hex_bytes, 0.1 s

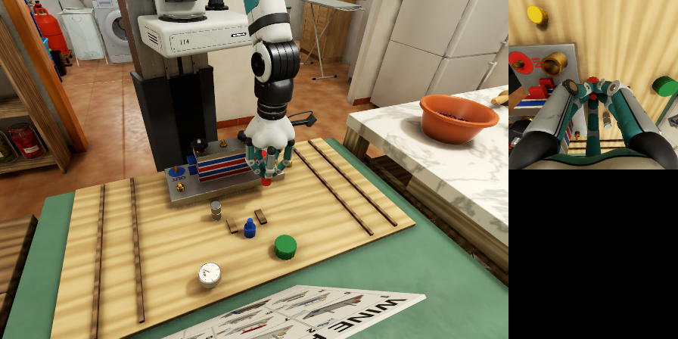R 42 393 483, 0 100 0, -56 0 -83, 7, tips 0 -11 146, 11 -3 147, 7 9 146, -7 10 146, -11 -4 146. Base. Camera 481, 2 63 78, 100 -3 0

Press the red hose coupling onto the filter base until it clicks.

79076F7287FF801693FFF800800800800800800800800800800800800800800800800800800
